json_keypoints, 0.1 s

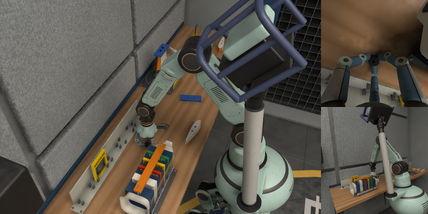R 387 40 16, 0 0 -100, 7 100 0, 22, tips 0 -20 146, 15 9 146, -17 10 146. Base. Camera -30 873 1148, 28 -67 -69, -92 -39 0
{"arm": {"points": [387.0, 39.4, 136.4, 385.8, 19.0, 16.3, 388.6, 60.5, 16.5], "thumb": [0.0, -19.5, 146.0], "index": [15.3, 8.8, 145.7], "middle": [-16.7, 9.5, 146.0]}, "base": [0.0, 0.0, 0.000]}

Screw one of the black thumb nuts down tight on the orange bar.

{"arm": {"points": [387.0, 39.4, 144.4, 386.4, 26.9, 24.4, 388.1, 52.7, 24.5], "thumb": [0.0, -1.4, 137.1], "index": [-6.8, -4.6, 132.0], "middle": [5.8, -4.0, 132.2]}, "base": [-0.1, -0.1, 0.000]}
